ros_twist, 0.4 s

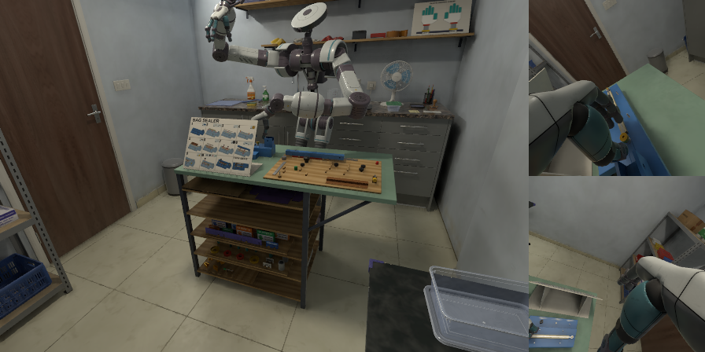R 650 -221 1494, 0 0 -100, 100 0 0, 119, tips 21 -14 152, 30 130 154, 6 130 155. L 608 -7 946, -1 -10 -99, -30 95 -10, 38, tips 21 -28 153, 34 -86 155, 9 -86 155. Base. Camera 1834 1043 1395, -70 -58 -41, -63 78 -4

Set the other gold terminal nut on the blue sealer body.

right_twist: {linear: {x: 0.000, y: 0.000, z: 0.000}, angular: {x: 0.00, y: 0.00, z: 0.00}}
right_gripper: {position: 0.119}
right_thumb: {thumb_x: 0.000, thumb_y: 0.000, thumb_z: 0.000}
right_index: {index_x: 0.000, index_y: 0.000, index_z: 0.000}
right_middle: {middle_x: 0.000, middle_y: 0.000, middle_z: 0.000}
left_twist: {linear: {x: -0.091, y: 0.187, z: 0.052}, angular: {x: 0.07, y: -0.02, z: -0.13}}
left_gripper: {position: 0.037}
left_thumb: {thumb_x: 0.001, thumb_y: -0.004, thumb_z: -0.001}
left_index: {index_x: 0.000, index_y: 0.000, index_z: 0.000}
left_middle: {middle_x: 0.000, middle_y: 0.000, middle_z: 0.000}
cmd_vel: {linear: {x: 0.000, y: 0.000}, angular: {z: 0.000}}
